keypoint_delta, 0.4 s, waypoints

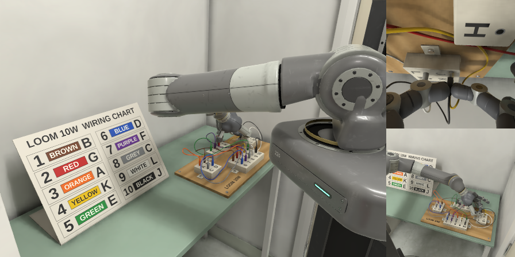R 217 503 1141, 51 69 51, -73 4 68, 1, tips 0 -14 158, 30 95 176, 0 11 161, -30 95 176. Base. Camera 562, 0 38 92, 100 -1 0

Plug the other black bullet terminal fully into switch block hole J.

R500509501497501502504501495t500522483i500500500m500464469r500500500 B500500500
